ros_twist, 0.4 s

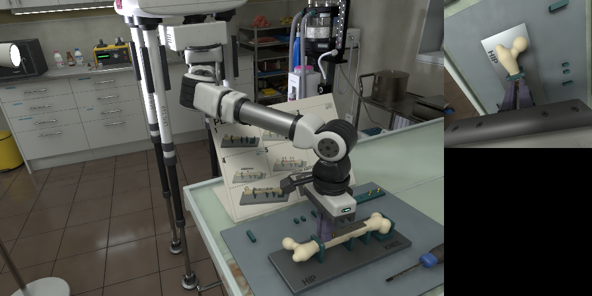R 900 -20 88, -1 0 -100, -98 19 0, 7. Base. Camera 1256 -398 552, -82 35 -45, 43 90 -7

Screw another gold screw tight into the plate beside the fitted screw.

twist: {linear: {x: 0.000, y: 0.000, z: 0.000}, angular: {x: 0.00, y: 0.00, z: 0.00}}
gripper: {position: 0.022}
cmd_vel: {linear: {x: 0.000, y: 0.000}, angular: {z: 0.000}}
